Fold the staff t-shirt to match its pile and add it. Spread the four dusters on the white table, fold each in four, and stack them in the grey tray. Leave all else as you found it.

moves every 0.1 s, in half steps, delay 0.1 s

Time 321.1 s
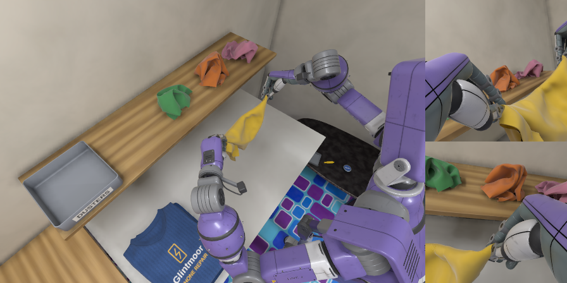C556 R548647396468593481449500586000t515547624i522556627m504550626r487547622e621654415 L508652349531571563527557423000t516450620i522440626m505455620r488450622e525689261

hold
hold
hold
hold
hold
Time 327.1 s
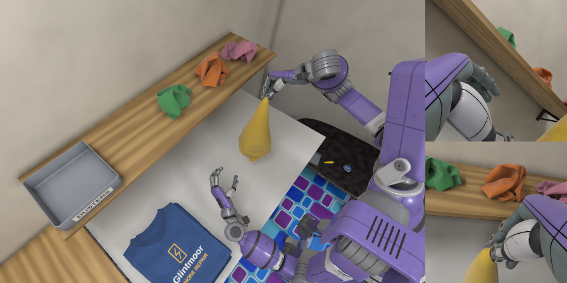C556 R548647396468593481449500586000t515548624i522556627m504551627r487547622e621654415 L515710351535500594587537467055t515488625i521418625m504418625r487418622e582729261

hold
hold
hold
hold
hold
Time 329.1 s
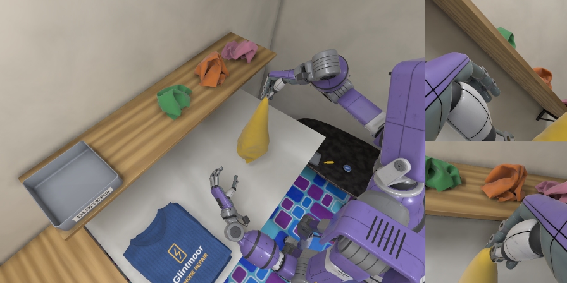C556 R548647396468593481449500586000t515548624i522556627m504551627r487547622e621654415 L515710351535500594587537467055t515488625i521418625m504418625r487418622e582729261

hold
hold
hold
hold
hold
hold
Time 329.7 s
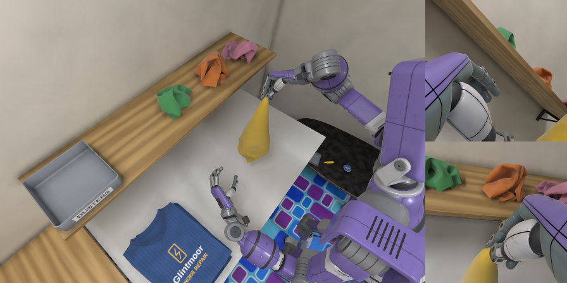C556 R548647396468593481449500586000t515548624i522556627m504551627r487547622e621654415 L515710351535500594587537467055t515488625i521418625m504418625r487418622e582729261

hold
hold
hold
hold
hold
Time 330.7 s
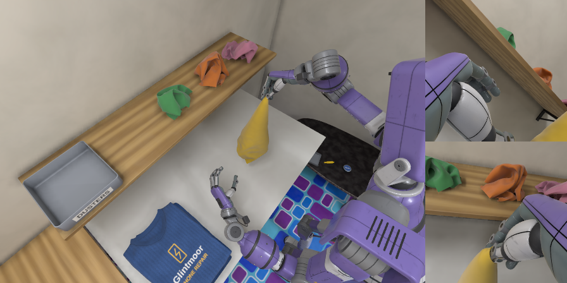C556 R548647396468593481449500586000t515548624i522556627m504551627r487547622e621654415 L515710351535500594587537467055t515488625i521418625m504418625r487418622e582729261

hold
hold
hold
hold
hold
hold
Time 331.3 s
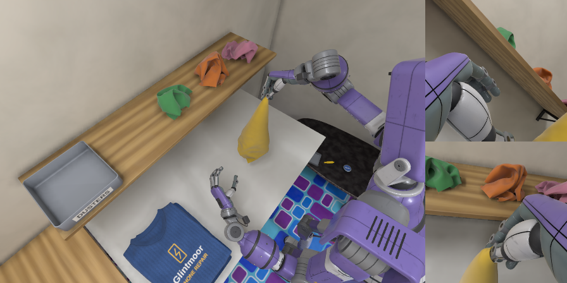C556 R548647396468593481449500586000t515548624i522556627m504551627r487547622e621654415 L515710351535500594587537467055t515488625i521418625m504418625r487418622e582729261

hold
hold
hold
hold
hold
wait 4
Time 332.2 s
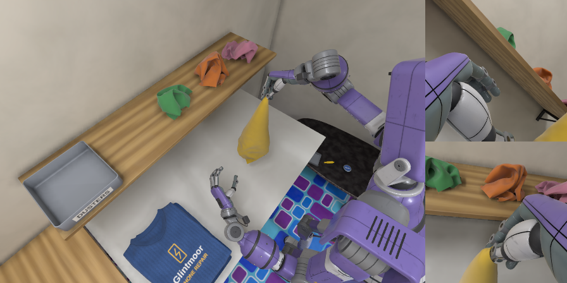C556 R548647396468593481449500586000t515548624i522556627m504551627r487547622e621654415 L515710351535500594587537467055t515488625i521418625m504418625r487418622e582729261

hold
hold
hold
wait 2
L501500501496504498500
L503500503490508498500
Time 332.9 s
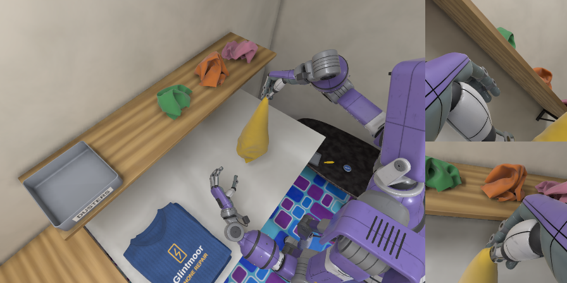C556 R548647396468593481449500586000t515548624i522556627m504551627r487547622e621654415 L515710351535500594587537467055t515488625i521418625m504418625r487418622e582729261

L506500506486514497500
L510500507483520497500
L511500509480522497500
L510500510479522495500
L510502510479522495500
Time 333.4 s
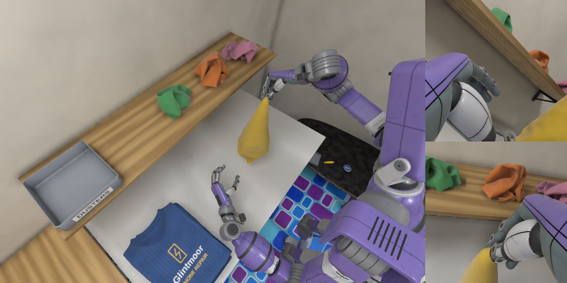C556 R548647396468593481449500586000t515548624i522556627m504551627r487547622e621654415 L517711352548511587582530452055t515488625i521418625m504418625r487418622e573726255

L510502510477522497500
L511502509477522497500
L511502509480522497500
L510502510480522497500
L510502510480520497500
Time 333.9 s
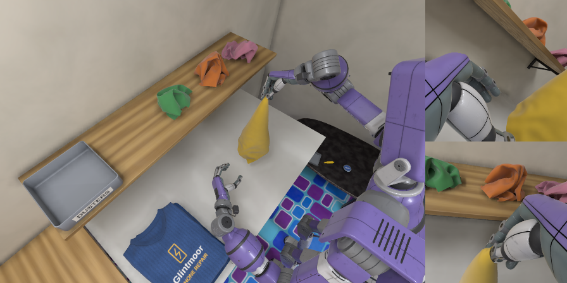C556 R548647396468593481449500586000t515548624i522556627m504551627r487547622e621654415 L521712354564524573572516432055t515488625i521418625m504418625r487418622e560720252

L508500509483516497500
L506502506487512498500
L503500503
L501500501497502500500
hold
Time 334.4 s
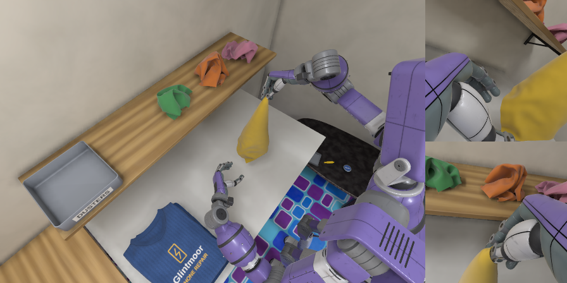C556 R548647396468593481449500586000t515548624i522556627m504551627r487547622e621654415 L523712355573531561562505422055t515488625i521418625m504418625r487418622e552716253

hold
R500500500504496499500
R499500499511490497500e510486504
R499500499517486495500e515474507
R499498499521484493500e520464509
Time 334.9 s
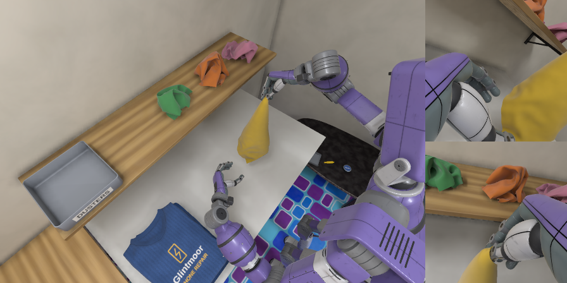C556 R548647396470594483446498584000t515548624i522556627m504551627r487547622e621653416 L523712355573531560562505422055t515488625i521418625m504418625r487418622e551716253

R499500499521482493500e522464509
R499498499521480493500e524462508
R500498497521480493500e517466503
R500498497523480492500e516466502
R499500496523480492500e516468502
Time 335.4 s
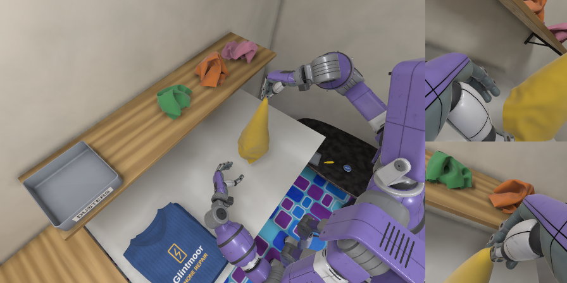C556 R548647396477597497433486573000t515548624i522556627m504551627r487547622e627644418 L523712355573531560562505422055t515488625i521418625m504418625r487418622e551716253

R497500497521480493500
R499500499521482493500
R500498497523482492500
R499498496523480492500
R499500496521480493500
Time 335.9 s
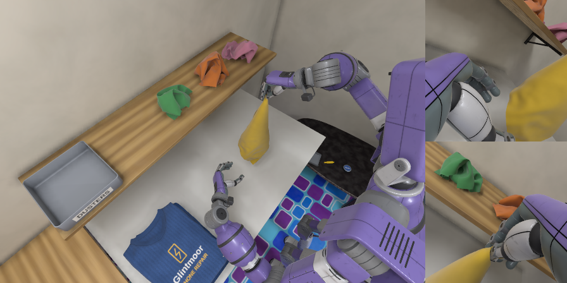C556 R548647396483598514421479557000t515548624i522556627m504551627r487547622e628639418 L523712355573531560562505422055t515488625i521418625m504418625r487418622e551716253

R500500497521480493500
R500500497523480492500
R500500497523480492500e504488499
R500500497523480492500
R500500497521482493500
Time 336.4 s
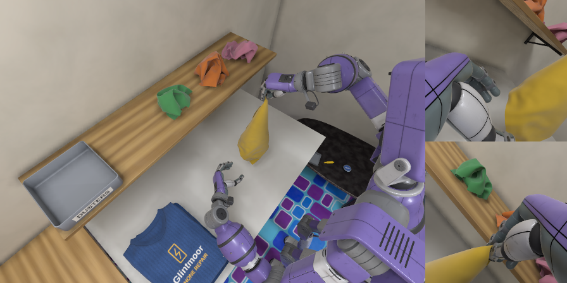C556 R548646395486594530410475537000t515548624i522556627m504551627r487547622e629637417 L523712355573531560562505422055t515488625i521418625m504418625r487418622e551716253

R500500497521482493500
R500502497523482492500
R500502497523480492500
R500500497521480493500
R501500499521480493500
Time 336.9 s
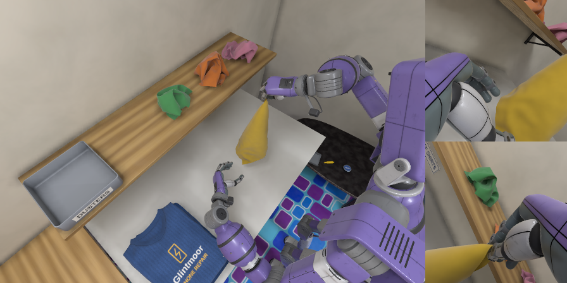C556 R548646395486587546404476516000t515548624i522556627m504551627r487547622e630636417 L523712355573531560562505422055t515488625i521418625m504418625r487418622e551716253

R501502499523480492500
R500502497523480492500
R500502497523482492500
R501500499523482492500
R501500499523480492500
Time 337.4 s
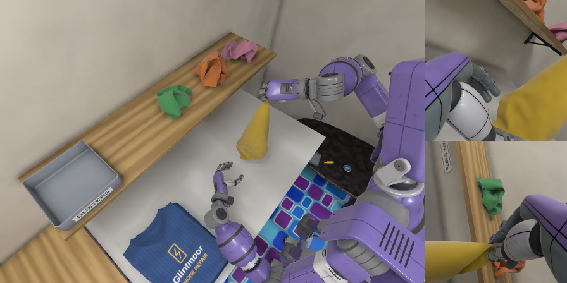C556 R548646395482578560402481495000t515548624i522556627m504551627r487547622e631635418 L523712355573531560562505422055t515488625i521418625m504418625r487418622e551716253

R501502499521480493500
R501502499521480493500
R501502499520482492500
R501502499523482492500
R501502499523482492500
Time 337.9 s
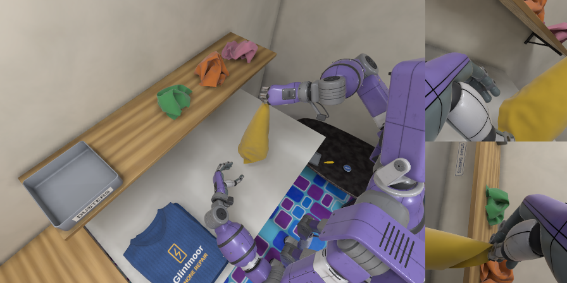C556 R548646395475566571404491475000t515548624i522557627m504551627r487547622e634635419 L523712355573531560562505422055t515488625i521418625m504418625r487418622e551716253

R501502499517484495500
R500500500513488496500
R500500500
hold
hold
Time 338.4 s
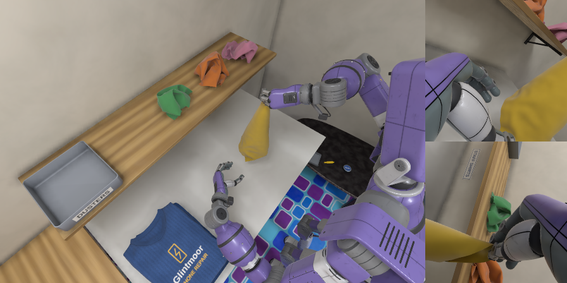C556 R548646395470557576407500463000t515549624i522557627m504551627r487547622e635635419 L523712355573531560562505422055t515488625i521418625m504418625r487418622e551716253

hold
hold
hold
R500500500
hold
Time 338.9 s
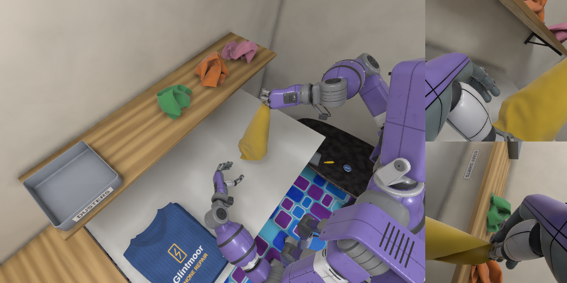C556 R548646395470557576407500463000t515549624i522556627m504551627r487547622e635635419 L523712355573531560562505422055t515488625i521418625m504418625r487418622e551716253

hold
hold
hold
hold
hold
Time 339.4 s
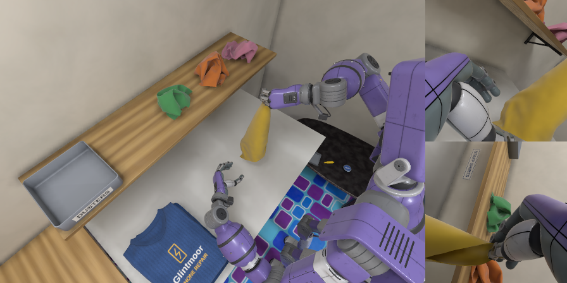C556 R548646395470557576407500463000t515549624i522556627m504551627r487547622e635635419 L523712355573531560562505422055t515488625i521418625m504418625r487418622e551716253

hold
hold
hold
hold
hold
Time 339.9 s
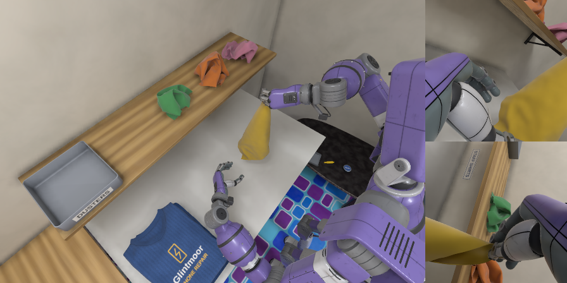C556 R548646395470557576407500463000t515549624i522556627m504551627r487547622e635635419 L523712355573531560562505422055t515488625i521418625m504418625r487418622e551716253

hold
hold
hold
hold
hold
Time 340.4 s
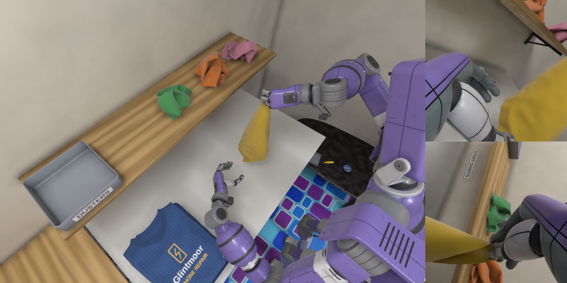C556 R548646395470557576407500463000t515549624i522556627m504551627r487547622e636635419 L523712355573531560562505422055t515488625i521418625m504418625r487418622e551716253

hold
hold
hold
hold
hold
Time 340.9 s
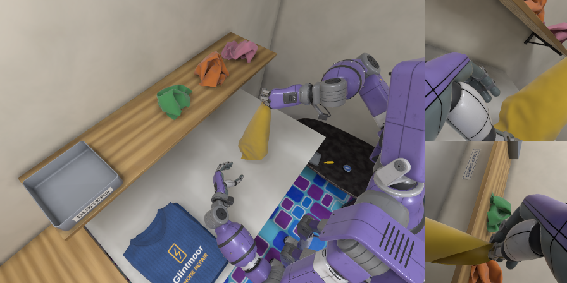C556 R548646395470557576407500463000t515549624i522556627m504551627r487547622e635635419 L523712355573531560562505422055t515488625i521418625m504418625r487418622e551716253

hold
hold
hold
hold
hold
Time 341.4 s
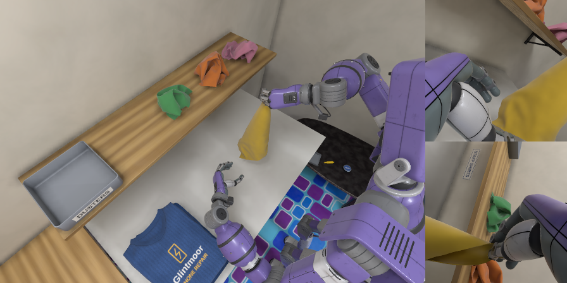C556 R548646395470557576407500463000t515549624i522556627m504551627r487547622e635635419 L523712355573531560562505422055t515488625i521418625m504418625r487418622e551716253

hold
hold
hold
hold
hold
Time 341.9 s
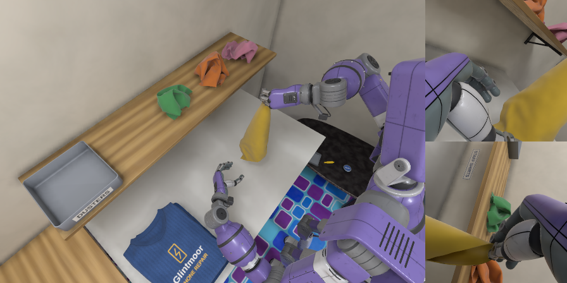C556 R548646395470557576407500463000t515549624i522556627m504551627r487547622e635635419 L523712355573531560562505422055t515488625i521418625m504418625r487418622e551716253

hold
hold
hold
hold
hold
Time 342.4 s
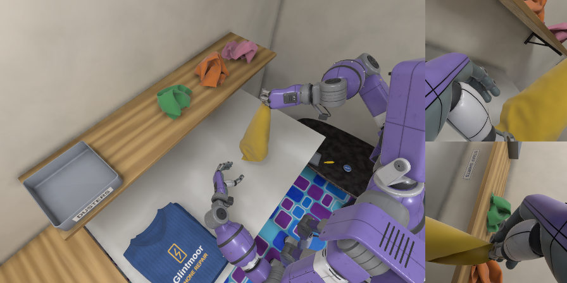C556 R548646395470557576407500463000t515549624i522556627m504551627r487547622e635635419 L523712355573531560562505422055t515488625i521418625m504418625r487418622e551716253

hold
hold
hold
hold
hold
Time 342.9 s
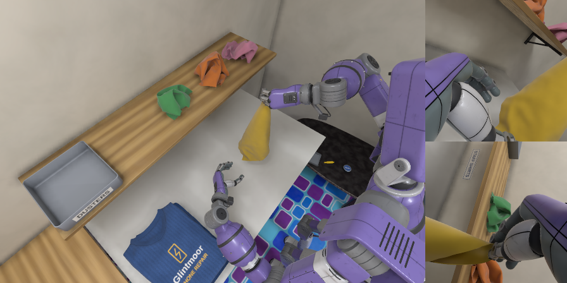C556 R548646395470557576407500463000t515549624i522556627m504551627r487547622e635635419 L523712355573531560562505422055t515488625i521418625m504418625r487418622e551716253

hold
hold
hold
hold
hold
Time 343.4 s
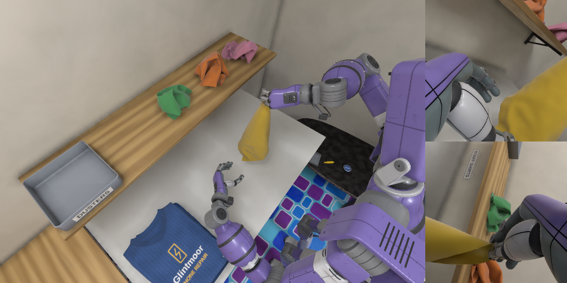C556 R548646395470557576407500463000t515549624i522556627m504551627r487547622e635635419 L523712355573531560562505422055t515488625i521418625m504418625r487418622e551716253

R503500503 Lm500501500r500501500
R517500512 L497498494500502503500t500494500i500506500m500506500r500506500
R533500526 L495498489500504506500t500488500i500512500m500512500r500512500
R554500542499498499500 L490496484503504509500i500512500
R568500554 L489496480503506511500t500489498i500506499m500503499r500505500
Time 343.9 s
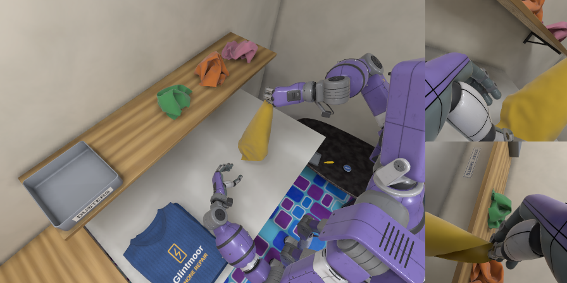C556 R552646399470557576407500463000t515550624i522557627m504551627r487547622e640636420 L522712354573533559561507421039t515481625i521426626m504427625r487426622e551715253

R573500560499498499500 L489494477504506513500t500501500i500502500m500502500r500502500
R572502558497498497500 L488494476502506514500t500498500i500503500
R569504556 L488496476502506514500t501485496i500511498m500507499
R567504553497500500500 L488494478504506513500t500499500i500501500m500501500
R562504551497500500500 L488494478503506511500i500497500
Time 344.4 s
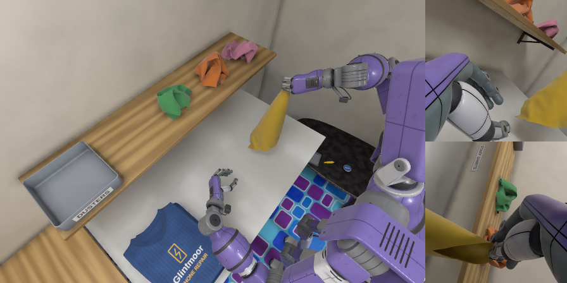C556 R571647414469559575408500462000t515550624i522557627m504552627r487547622e665642423 L519711348572540557555516418018t516468623i521436624m504433625r487430622e550714251

R561504550497500497500 L488496478503506511500i500494501
R560506548497498497500 L489496477502506514500
R555506547 L491496479502506514500
R555506547497500500500 L491494479501506513500
R553510544497500497500 L489494480500504511500
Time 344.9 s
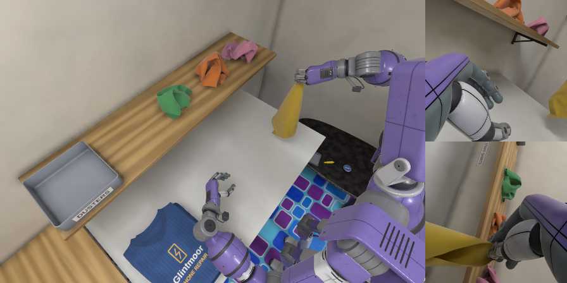C556 R586648426469561573408500460000t515550624i522557627m504551627r487547622e687647418 L516710342570547554549524416029t515475624i521431625m504431625r487430622e548712249

R553514544497500497500 L489494480497502511500
R554520545 L491494479494500514500
R554524545497500500500 L492494477494498514500
R551530542 L493494479493498513500
R544532538496502498500 L492496480493498513500
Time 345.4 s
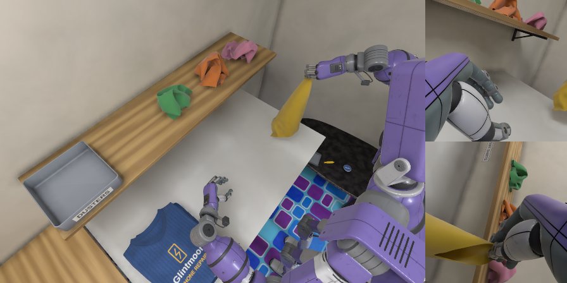C556 R600653437469563572408500460000t515550624i522557627m504551627r487547622e703649409 L513709336564556552546526415029t515475624i521431625m504431625r487430622e547709246

R533532529 L492496483493500513500
R518528516499500499500 L492498483493500513500
R503526503 L491498481494500511500
R485522490 L491498481494500511500
R467522479 L490498484494500511500
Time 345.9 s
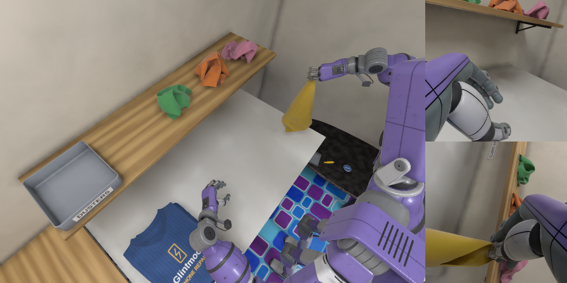C556 R606660442470564571408500460000t516549624i522557627m504550627r487547622e710650403 L511708332557566549543526414029t515475624i521431625m504431625r487430622e546706241

R453522471 L490498484494500511500
R446520463 L490500484494502511500
R442522459 L490500484494502511500
R442522462 L492498486496500510500
R443526463499500499500 L492498486496500510500
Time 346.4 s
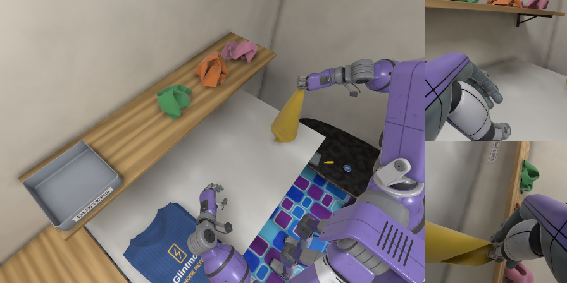C556 R593666433470564571408500461000t516549624i522557627m504550627r487547622e702651410 L508708327551574544540526412029t515475624i521431625m504431625r487430622e545703238

R449528466e450502531 L493498487496500510500
R451530466497500500500e453500526 L493500487496500510500
R453532468 L493500487494500508500
R450538468497500500500 L493500487494500508500
R451538469499502499500 L493498487494500508500
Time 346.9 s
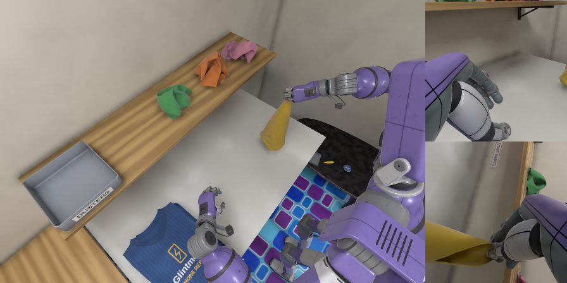C556 R580674425470565570408500461000t516549624i522557627m504550627r487547622e688652418 L506708324544580541538525411029t515475624i521431625m504431625r487430622e544701236

R451540469499502499500 L495500489496500507500
R451544466499500499500 L495498489496498507500
R450546468497500500500 L495498489494498508500
R450546468497502500500 L493498487494500508500
R451546469 L495500489496500507500
